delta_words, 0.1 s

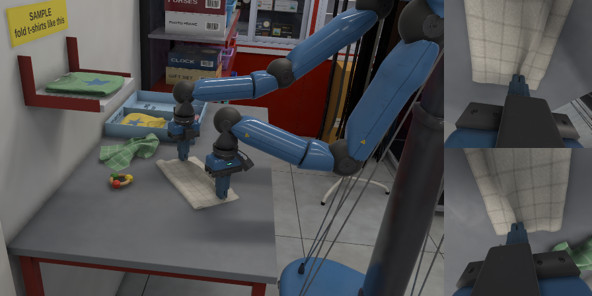R -90 603 1175, 0 100 0, -86 0 -52, 2. L 40 604 959, 0 100 0, 86 0 51, 2. Base. Camera 1443, 3 43 90, 100 -7 0

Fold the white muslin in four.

R down 3 close 2 L down 3 tipaway 0 close 2 B500500500
